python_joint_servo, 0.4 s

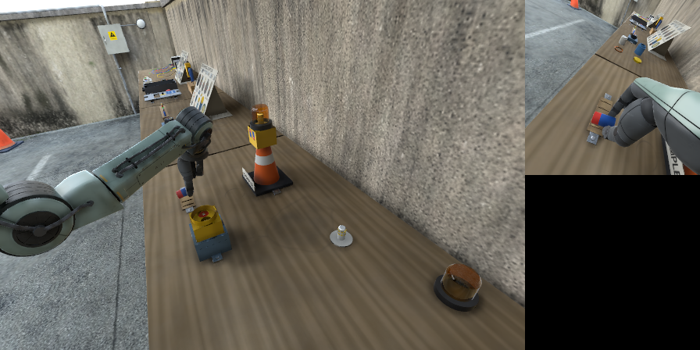R joints -38 24 77 32 -90 -50, 437 437 65, -17 -9 -98, -10 99 -7, 9, tips 19 34 148, 21 73 150, 8 52 79, -13 49 71. Torso joints 763. Base. Camera 559 -261 503, 14 84 -53, 97 -22 -9
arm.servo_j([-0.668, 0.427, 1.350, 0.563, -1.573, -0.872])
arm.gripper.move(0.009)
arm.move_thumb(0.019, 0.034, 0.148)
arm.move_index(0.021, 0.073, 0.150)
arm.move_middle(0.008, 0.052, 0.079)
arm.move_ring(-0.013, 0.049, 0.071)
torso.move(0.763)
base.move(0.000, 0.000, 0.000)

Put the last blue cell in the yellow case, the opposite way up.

arm.servo_j([-0.732, 0.309, 1.686, 0.301, -1.597, -0.743])
arm.gripper.move(0.000)
arm.move_thumb(0.021, 0.053, 0.143)
arm.move_index(0.024, 0.054, 0.144)
arm.move_middle(0.009, 0.053, 0.077)
arm.move_ring(-0.013, 0.050, 0.068)
